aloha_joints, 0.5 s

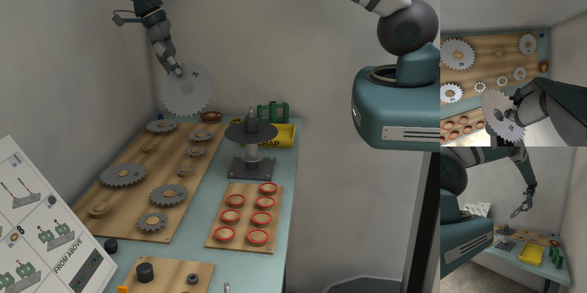R joints 8 47 66 92 50, 565 -31 232, -63 55 -55, 12 -63 -76, 0, tips 17 40 123, 24 53 124, 8 49 125. Torso joints 630. Base. Camera 225 951 533, 22 -87 -44, -97 -22 -5
[0.132, 0.828, 1.160, 1.603, 0.874, 0.00, 0.017, 0.040, 0.123, 0.024, 0.053, 0.124, 0.008, 0.049, 0.125, 0.630, 0.000, 0.000, 0.000]

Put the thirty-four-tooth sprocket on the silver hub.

[0.097, 0.864, 1.196, 1.750, 0.401, 0.00, 0.015, 0.063, 0.113, 0.021, 0.044, 0.120, 0.004, 0.036, 0.117, 0.630, 0.000, 0.000, 0.000]
